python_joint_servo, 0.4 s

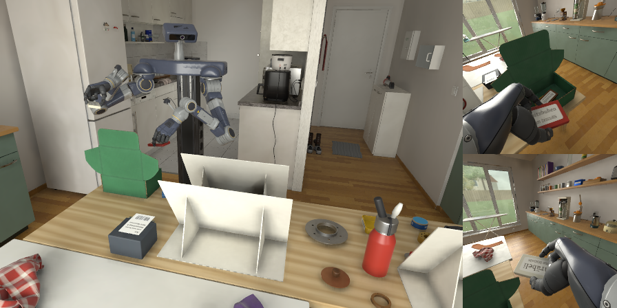R joints 53 69 -55 125 27 -98 97, 520 -239 386, 64 30 -71, 62 -75 24, 27, tips 15 21 124, 15 82 125, 6 45 63, -10 43 56, -22 42 51. L joints 37 40 -54 110 46 -85 33, 476 55 202, -11 -41 -91, -97 26 0, 34, tips 17 -10 125, 15 -75 125, 6 -45 62, -10 -43 56, -22 -42 51. Torso joints 603. Base. Camera 1737 695 687, -91 -20 -36, -22 97 3
right.servo_j([0.925, 1.200, -0.965, 2.188, 0.463, -1.715, 1.687])
right.gripper.move(0.027)
right.move_thumb(0.015, 0.021, 0.124)
right.move_index(0.015, 0.082, 0.125)
right.move_middle(0.006, 0.045, 0.063)
right.move_ring(-0.010, 0.043, 0.056)
right.move_little(-0.022, 0.042, 0.051)
left.servo_j([0.642, 0.705, -0.936, 1.911, 0.803, -1.476, 0.572])
left.gripper.move(0.034)
left.move_thumb(0.017, -0.010, 0.125)
left.move_index(0.015, -0.075, 0.125)
left.move_middle(0.006, -0.045, 0.062)
left.move_ring(-0.010, -0.043, 0.056)
left.move_little(-0.022, -0.042, 0.051)
torso.move(0.603)
base.move(0.000, 0.000, 0.000)

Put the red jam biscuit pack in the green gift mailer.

right.servo_j([0.921, 1.203, -0.966, 2.186, 0.460, -1.718, 1.689])
right.gripper.move(0.012)
right.move_thumb(0.016, 0.039, 0.120)
right.move_index(0.016, 0.065, 0.123)
left.servo_j([0.644, 0.704, -0.935, 1.910, 0.806, -1.476, 0.569])
left.gripper.move(0.019)
left.move_thumb(0.017, -0.030, 0.123)
left.move_index(0.017, -0.057, 0.122)
left.move_ring(-0.010, -0.044, 0.056)
left.move_little(-0.021, -0.041, 0.051)
base.move(-0.007, -0.022, -0.006)
